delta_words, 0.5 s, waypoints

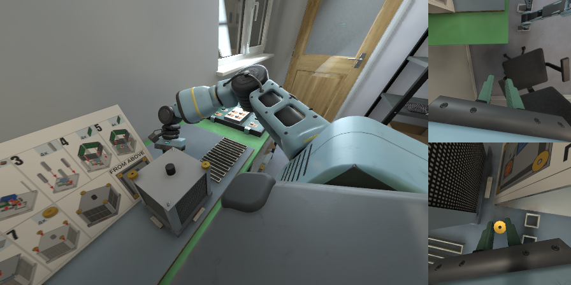R -184 442 405, -10 91 -41, -97 0 23, 24. L -395 194 -276, 0 100 0, 65 0 -76, 26. Base. Head -55 38. Camera 1277, 0 62 79, 100 0 0

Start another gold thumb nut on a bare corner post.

R right 2 up 99 near 2 ccw 7 close 24 L right 0
